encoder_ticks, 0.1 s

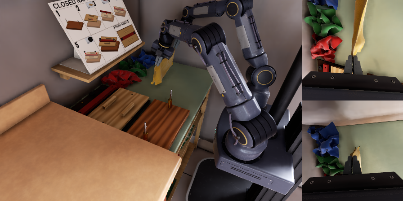R joints -17 34 -51 75 18 57 57, 575 -391 167, 31 0 -95, -95 0 -31, 2. L joints -36 54 4 59 -28 64 -43, 574 -119 166, 31 -9 -95, -95 -1 -31, 2. Torso joints 438. Base. Camera 161 797 680, 35 -71 -61, -89 -45 1
1858,2433,1468,2896,2256,2700,2697,2,1635,2666,2089,2716,1726,2777,1559,2,438,0,0,2048

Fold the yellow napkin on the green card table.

1848,2401,1470,2977,2257,2631,2673,1,1611,2644,2069,2799,1704,2719,1610,1,438,0,0,2048
